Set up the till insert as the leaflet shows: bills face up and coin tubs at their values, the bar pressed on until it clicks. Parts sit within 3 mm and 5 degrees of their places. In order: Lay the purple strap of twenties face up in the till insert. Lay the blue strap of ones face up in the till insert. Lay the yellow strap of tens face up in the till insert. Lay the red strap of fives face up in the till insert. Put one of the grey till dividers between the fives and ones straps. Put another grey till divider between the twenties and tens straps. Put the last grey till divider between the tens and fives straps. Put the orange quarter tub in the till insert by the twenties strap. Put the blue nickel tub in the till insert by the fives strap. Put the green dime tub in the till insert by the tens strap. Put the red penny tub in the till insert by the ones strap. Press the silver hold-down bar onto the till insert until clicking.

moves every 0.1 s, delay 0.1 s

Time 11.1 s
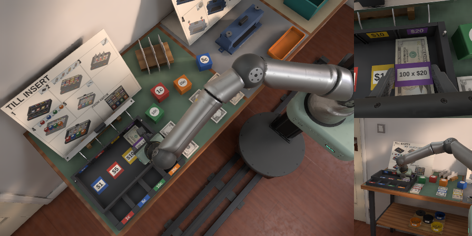C570 R467752313455578543570500571066e553667342

R500504500504500504500
hold
hold
hold
R500500500500500500503
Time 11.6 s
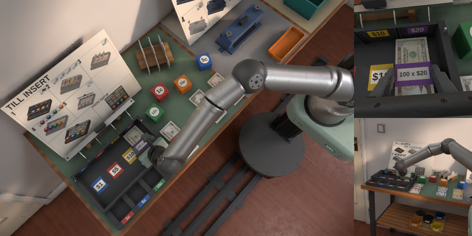C570 R467753313452574547570500571066e553667340

hold
R500496500
R500488500
R498485498
R494491494
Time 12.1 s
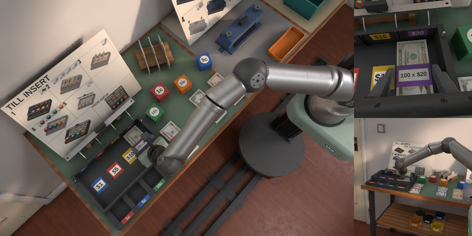C570 R466749312451574547570500572069e554665340

R486497485e496515486
R475500474e494530471
R470502470
R473504472500500500500
R482506481
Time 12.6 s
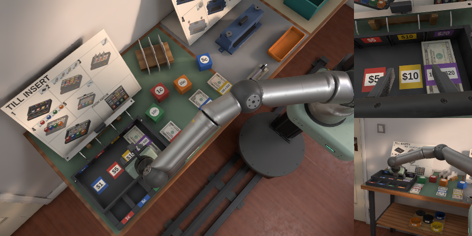C570 R454749300452574547570500571069e552680323

R492510491
R499510500
R504506505
R507502508
R508500509
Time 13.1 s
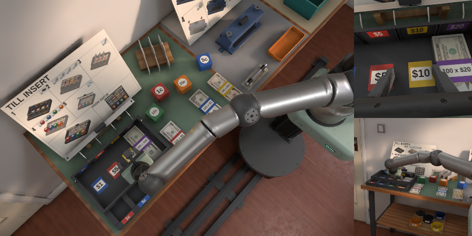C570 R454753300452574547570500571069e552683323

R507501507
hold
hold
hold
hold
R499495499
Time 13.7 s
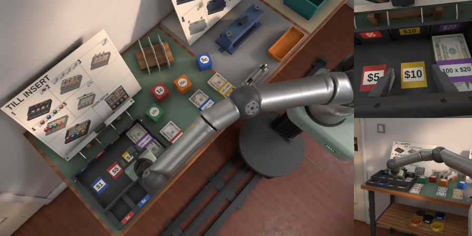C570 R455753301452574547570500571069e552680325

R498490498
R499481498e501493502
R500472500
R504462504
R509460507
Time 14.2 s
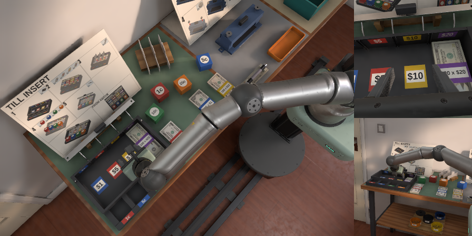C570 R455743301452574547570500571069e553673327

R522471515e507461529
R536487523e509459540
R542496528e513460540
R544500529e516464535
R544501529500500499500e518467532
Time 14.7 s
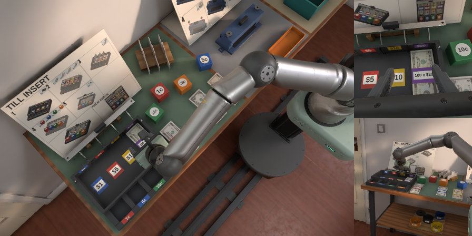C570 R472732312451574547570501572069e559651346

R544501529500500499503e519469529
R544501529500500499500e520471526
R544501528e521473524
R543501528e522475522
R543501529e524475520
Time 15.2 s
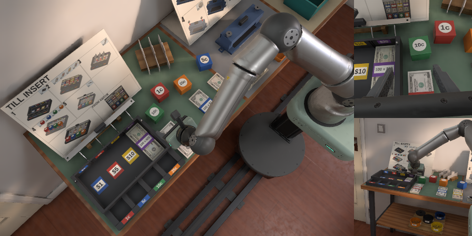C570 R496732327451574547569500572072e571635359

R544501529e525476518
R544501528e526477516
R544501529500500500503e528478514
R543502529e527480512
R541509527500500499500e520487511
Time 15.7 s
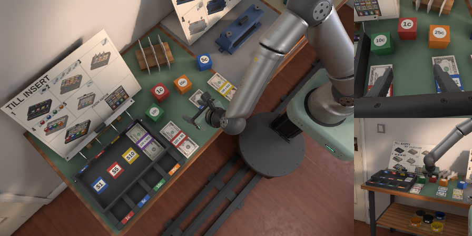C570 R520733343451573546569501572075e586622368

R536517523e509496510
R524521516e498505509
R513520508
R506513503500500500503
hold
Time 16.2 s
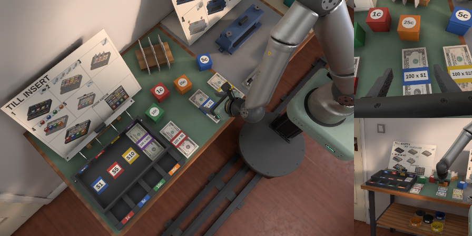C570 R534742352451574546569500572076e585624372

hold
hold
hold
hold
R498508502
R497517503
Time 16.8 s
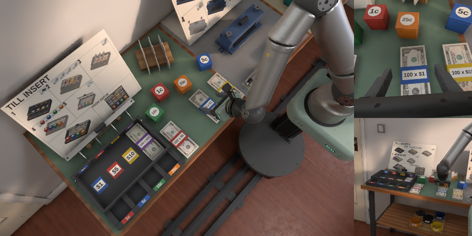C570 R534743352451574546569500573078e584625372

R497523503
R497523503e481522506
R498519502e485519505
R499514501e490513503
R500506499
